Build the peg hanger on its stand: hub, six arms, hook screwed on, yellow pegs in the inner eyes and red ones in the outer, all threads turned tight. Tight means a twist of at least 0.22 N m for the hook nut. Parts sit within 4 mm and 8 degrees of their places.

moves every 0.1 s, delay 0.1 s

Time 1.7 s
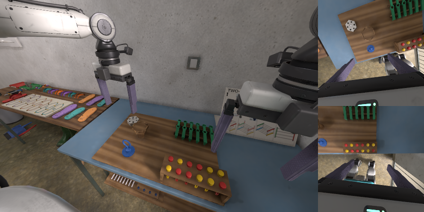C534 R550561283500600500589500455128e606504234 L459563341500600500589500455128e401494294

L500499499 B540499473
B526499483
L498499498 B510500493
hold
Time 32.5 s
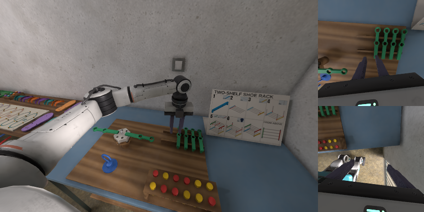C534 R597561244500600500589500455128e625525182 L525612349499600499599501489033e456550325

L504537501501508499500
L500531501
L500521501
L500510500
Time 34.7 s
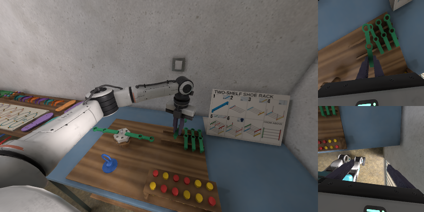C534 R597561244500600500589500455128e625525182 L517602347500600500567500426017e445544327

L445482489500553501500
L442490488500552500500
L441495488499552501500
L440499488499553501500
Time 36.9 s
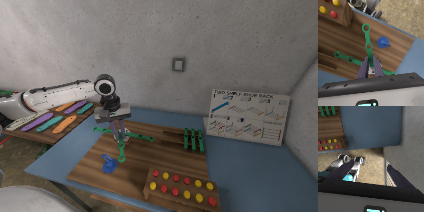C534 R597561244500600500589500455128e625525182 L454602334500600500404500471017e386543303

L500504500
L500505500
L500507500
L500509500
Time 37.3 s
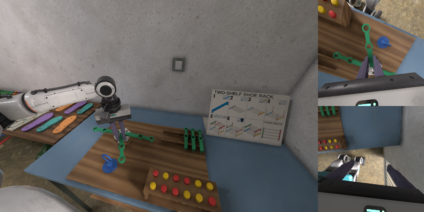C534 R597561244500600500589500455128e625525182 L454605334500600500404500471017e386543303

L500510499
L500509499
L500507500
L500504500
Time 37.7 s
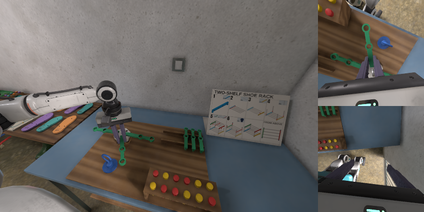C534 R597561244500600500589500455128e625525182 L454608334500600500404500471017e386544302

hold
hold
L500502500499500500516
hold
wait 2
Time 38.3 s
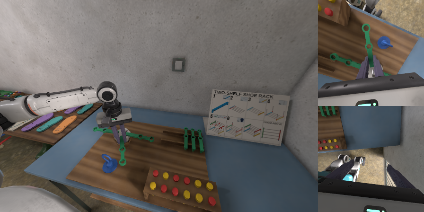C534 R597561244500600500589500455128e625525182 L454609334500600500404500471033e386544302

hold
hold
L500493500
L500484500
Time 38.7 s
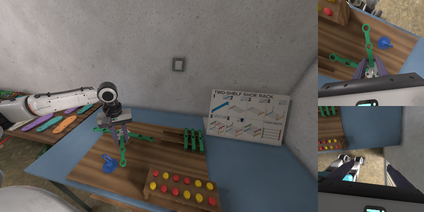C534 R597561244500600500589500455128e625525182 L454608334500600499404500471033e386544302

L506480501500495500500
L515484502500485500500
L530490505500472500500e523499522
L547495508500460500500e538498532
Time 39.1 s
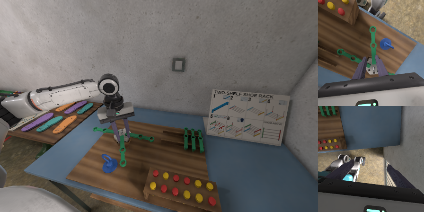C534 R597561244500600500589500455128e625525182 L464601336500600500418500443033e392543308

L559499509500452500500
L563502509500447500500
L563504510500446500500
L563505510500446500500
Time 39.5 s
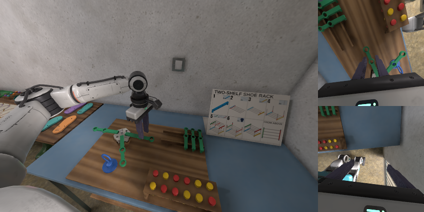C534 R597560244500600500589500455128e625525182 L491601340499600499483499401033e416544322

L563507510501446500500
L563509510501446500500e560501510
L562511510501446499500
L562514510501446499500
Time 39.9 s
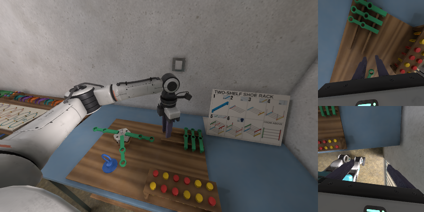C534 R597561244500600500589500455128e625525182 L519606344499600499560500420033e443545327

L557521509501448499500
L548527508501452499500
L533532506501462499500
L516534504501476499500e518513494
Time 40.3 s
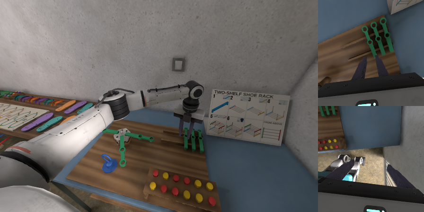C534 R597561244500600500589500455128e625525182 L536616346499600499595501468033e465551323

L505533502501488499500
L500529502
L499521501500499499500
L500510500
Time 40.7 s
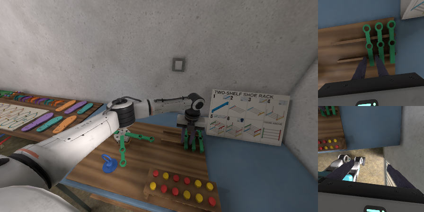C534 R597561244500600500589500455128e625525182 L537628346500600499598500478033e467556321

hold
hold
L499500501500500500467
hold
hold
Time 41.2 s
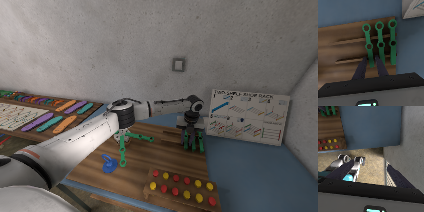C534 R597561244500600500589500455128e625525182 L537629347500600500598500479033e467556321

hold
hold
hold
L500497500
L500486500
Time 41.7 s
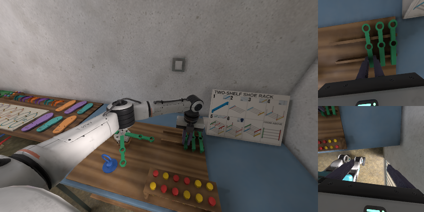C534 R597561244500600500589500455128e625525182 L537629347500600500598500479017e467556321

L500473500
L496460501500498500500
L489452501500495501500
L475454503500493501500e475477508
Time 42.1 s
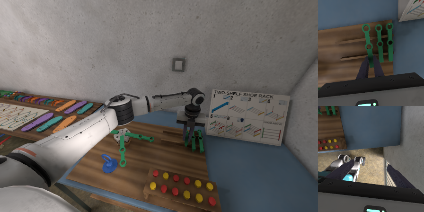C534 R597561244500600500589500455128e625525182 L536615347500600500598500481017e464549323

L459462506500492500500e460482510
L447472508499491500500e450489508
L441480508499490500500e446495504
L438488509499490501500e446498500
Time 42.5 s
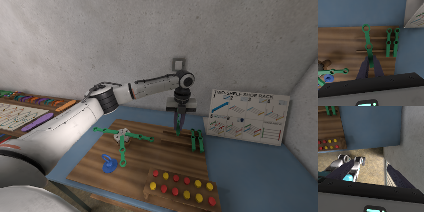C534 R597561244500600500589500455128e625525182 L517600350500600501600500494017e443544327

L437494509499491501500e444498495
L436498509499491501500
L436499509499491501500
L436500509500491501500
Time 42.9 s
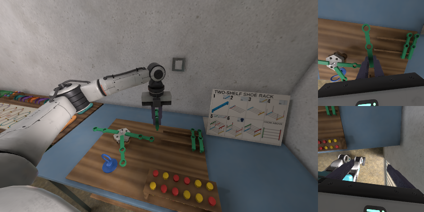C534 R597560244500600500589500455128e625525182 L489596354500600500600500508017e419543323

L437501509500491501500
L437502509500491501500
L438502509500491500500
L446504507500492500500e468496479
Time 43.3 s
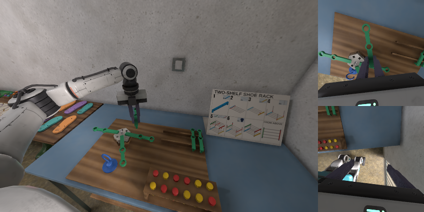C534 R597560244500600500589500455128e625525182 L462597358500600500598500522017e399544314

L458505506500493501500
L475507504500496501500
L490510502
L497508501
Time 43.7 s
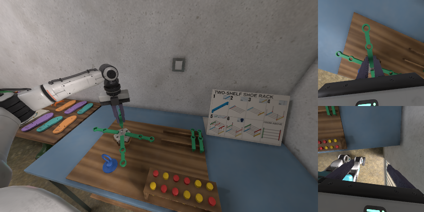C534 R597561244500600500589500455128e625525182 L446600360500600500595500530017e393543309

L499505500
L500503500
L501502500
hold
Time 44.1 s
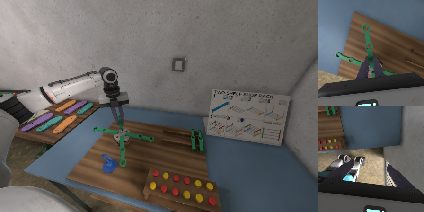C534 R597561244500600500589500455128e625525182 L445602360500600500596500530017e392544309

hold
hold
L500500499
L501501499
L501503499
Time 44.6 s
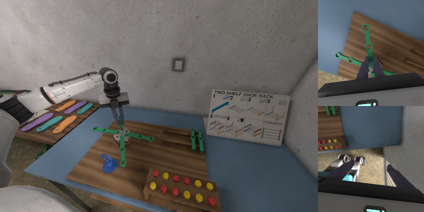C534 R597561244500600500589500455128e625525182 L446602360500600500596500530017e392544308

L500504500
L500506500
L500507500
L500508500
